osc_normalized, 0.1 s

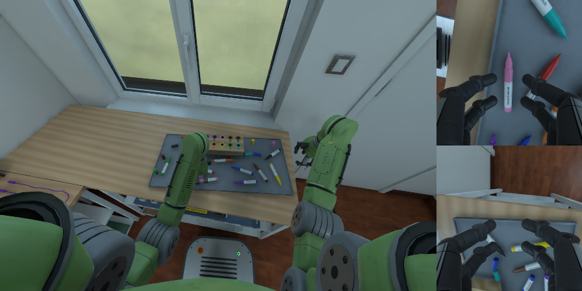R 520 -360 133, 21 0 -98, -98 0 -21, 34, tips 18 -25 146, 18 25 147, -18 25 147, -18 -25 147. L 417 107 73, 1 1 -100, 98 22 1, 34, tips 18 25 147, 18 -25 147, -18 -25 147, -18 25 147. Base. Camera 107 5 733, 60 4 -80, 7 -100 0

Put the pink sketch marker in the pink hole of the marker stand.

[0.000, 0.000, 0.000, 0.000, 0.000, 0.000, 0.44, 0.000, 0.000, 0.000, 0.000, 0.000, 0.000, 0.000, 0.000, 0.000, 0.000, 0.000, 0.000, -0.002, -0.002, -0.042, 0.000, 0.000, 0.000, 0.47, 0.000, -0.009, 0.000, 0.000, 0.010, 0.000, 0.000, 0.010, 0.000, 0.000, -0.012, -0.001, 0.000, 0.000, 0.000]
